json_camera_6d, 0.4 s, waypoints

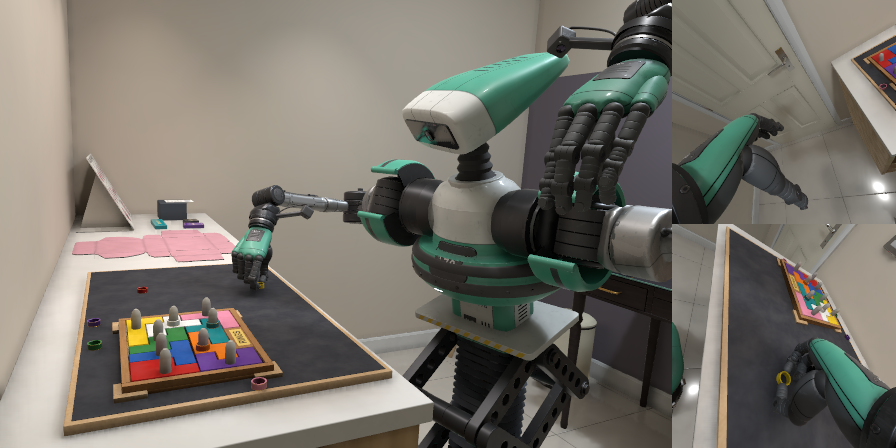R -175 146 1120, -4 99 16, -19 15 -97, 7, tips 17 30 106, 18 62 108, 6 44 71, -10 40 63, -21 39 57. L 244 -28 493, -4 99 16, 77 -7 63, 96, tips 15 12 123, 21 -106 124, 4 -106 125, -13 -107 122, -28 -104 102. Base. Camera 348, 4 -99 -16
{"right": {"position": [-0.175, 0.146, 1.120], "rotation": [0.980, 0.067, -0.185, -0.193, 0.147, -0.970], "gripper": 0.007, "thumb": [0.017, 0.030, 0.106], "index": [0.018, 0.062, 0.108], "middle": [0.006, 0.044, 0.071], "ring": [-0.010, 0.040, 0.063], "little": [-0.021, 0.039, 0.057]}, "left": {"position": [0.244, -0.028, 0.493], "rotation": [-0.632, -0.151, 0.760, 0.774, -0.067, 0.630], "gripper": 0.096, "thumb": [0.015, 0.012, 0.123], "index": [0.021, -0.106, 0.124], "middle": [0.004, -0.106, 0.125], "ring": [-0.013, -0.107, 0.122], "little": [-0.028, -0.104, 0.102]}, "base": [0.000, 0.000, 0.000]}

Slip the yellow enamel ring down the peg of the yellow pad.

{"right": {"position": [-0.211, 0.107, 1.046], "rotation": [0.981, 0.064, -0.184, -0.191, 0.147, -0.970], "gripper": 0.000, "thumb": [0.017, 0.033, 0.105], "index": [0.019, 0.057, 0.106], "middle": [0.006, 0.044, 0.067], "ring": [-0.010, 0.041, 0.058], "little": [-0.020, 0.039, 0.054]}, "left": {"position": [0.243, -0.028, 0.492], "rotation": [-0.631, -0.151, 0.761, 0.774, -0.068, 0.629], "gripper": 0.096, "thumb": [0.015, 0.012, 0.123], "index": [0.021, -0.106, 0.124], "middle": [0.004, -0.106, 0.125], "ring": [-0.013, -0.107, 0.122], "little": [-0.028, -0.104, 0.102]}, "base": [0.000, 0.000, 0.000]}
